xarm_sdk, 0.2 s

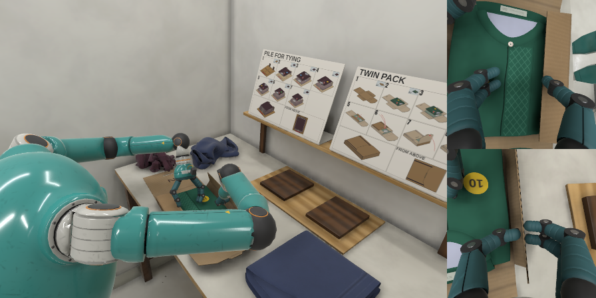R 590 -89 52, 39 37 -84, 91 -31 29, 4, tips 0 -10 128, 12 12 131, -12 12 130. L 475 21 49, -25 -43 -87, -96 24 15, 69, tips 0 43 144, 12 -43 146, -12 -43 145. Base. Camera -79 -715 757, 63 62 -47, 70 -72 -1
right.set_servo_cartesian([589.5, -89.2, 52.4, 161.1, -27.4, 80.3])
right.set_gripper_position(30)
right.move_thumb(0.0, -9.8, 127.8)
right.move_index(11.5, 11.7, 130.9)
right.move_middle(-11.5, 11.8, 130.4)
left.set_servo_cartesian([475.4, 21.5, 48.9, 170.1, -28.2, -99.3])
left.set_gripper_position(465)
left.move_thumb(0.0, 43.0, 144.1)
left.move_index(11.5, -43.2, 145.5)
left.move_middle(-11.5, -42.8, 145.1)
base.move(0.0, 0.0, 0.0)

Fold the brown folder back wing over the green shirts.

right.set_servo_cartesian([602.3, -91.5, 46.1, 169.9, -28.1, 72.6])
right.set_gripper_position(240)
right.move_thumb(0.0, -29.6, 129.8)
right.move_index(11.5, 29.9, 131.9)
right.move_middle(-11.5, 32.0, 130.9)
left.set_servo_cartesian([472.5, 22.3, 39.0, 168.3, -27.9, -98.5])
left.set_gripper_position(467)
left.move_thumb(0.0, 42.2, 144.1)
left.move_index(11.5, -43.1, 145.6)
left.move_middle(-11.5, -45.6, 146.9)
base.move(0.0, -0.1, 0.0)
